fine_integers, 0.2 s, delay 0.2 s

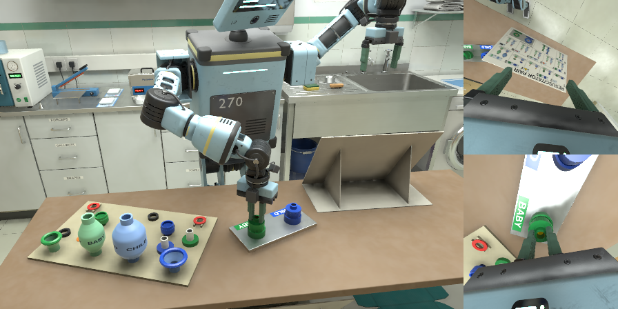R 503 -101 77, 1 0 -100, 71 70 0, 22. L 338 391 463, 0 0 -100, 0 100 0, 110. Base. Camera 1298 -424 700, -86 27 -43, 30 95 -1
50272,-10104,7674,12150,28901,10,2195,33837,39114,46315,2,-31389,-24,11000,0,0,0

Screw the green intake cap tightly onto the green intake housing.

50243,-10135,7685,16404,26727,12,3297,33933,39096,46353,2,-31392,-20,11000,-9,-15,-1
